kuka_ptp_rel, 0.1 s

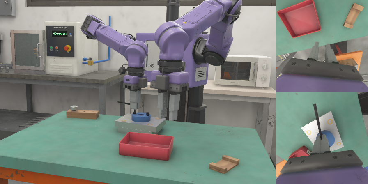R joints 111 5 69 96 -46 -84 18, 407 71 100, 0 -1 -100, -100 -1 0, 5. L joints 133 24 14 72 -7 -78 26, 600 350 153, 0 0 -100, 0 100 0, 24. Torso joints 719. Base. Camera 1257 768 360, -77 -62 -18, -63 78 2

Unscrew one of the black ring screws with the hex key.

R: PTP_REL {A1 -0.01, A2 -0.12, A3 0.00, A4 -0.08, A5 -0.03, A6 -0.14, A7 -0.93}
R: GRIP(0.1)
L: PTP_REL {A1 -0.07, A2 -0.01, A3 0.02, A4 -0.08, A5 0.02, A6 -0.02, A7 -0.01}
